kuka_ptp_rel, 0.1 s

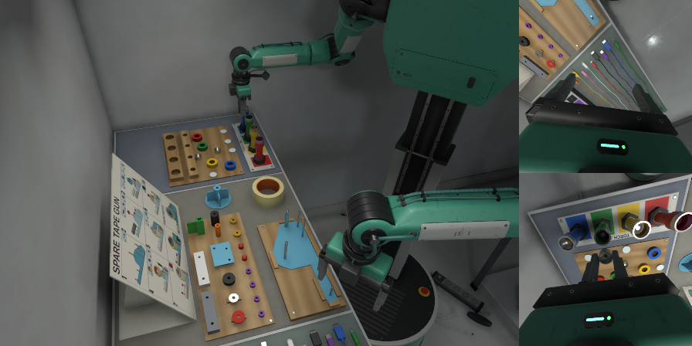R joints -44 19 56 108 45 -91 -1, 95 -651 144, 0 0 -100, 64 77 0, 26. L joints 72 15 -87 73 74 -83 59, 651 32 254, 0 0 -100, 0 100 0, 110. Torso joints 930. Base. Camera 1105 118 929, -62 -42 -66, -57 82 1

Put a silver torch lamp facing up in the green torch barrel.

R: PTP_REL {A1 -0.36, A2 -0.75, A3 -0.16, A4 0.17, A5 -0.20, A6 0.59, A7 -0.31}
R: GRIP(20.1)
L: PTP_REL {A1 0.00, A2 -0.07, A3 -0.01, A4 -0.11, A5 0.01, A6 -0.01, A7 -0.04}
